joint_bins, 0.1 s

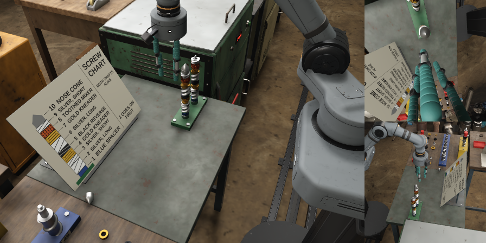R joints 61 -61 34 81 -22 75 49, 557 -140 271, 1 -2 -100, -93 -36 0, 46. Torso joints 821. Base. Camera 265 612 841, 23 -67 -70, -95 -32 -1

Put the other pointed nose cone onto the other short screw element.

124 126 132 128 130 123 121 91 128 128 128 128
